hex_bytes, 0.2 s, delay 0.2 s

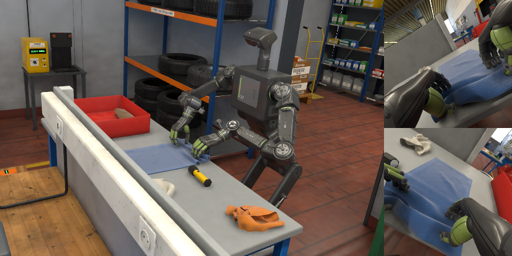R 9 792 1849, 16 98 -11, -84 8 -53, 36, tips 15 21 124, 21 72 125, 4 72 125, -13 73 122, -28 75 110. L 92 793 1725, -41 91 -4, 79 38 49, 38, tips 15 -20 124, 21 -74 125, 4 -73 125, -12 -74 122, -28 -76 109. Base. Camera 1670, 3 36 93, 100 -8 0

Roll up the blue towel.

8008008008008008009E18008008008008008008008008008008008008008008007FD84B7E280E8028019348008008008008008007FF7EC8018008008007FE7EB800800800800
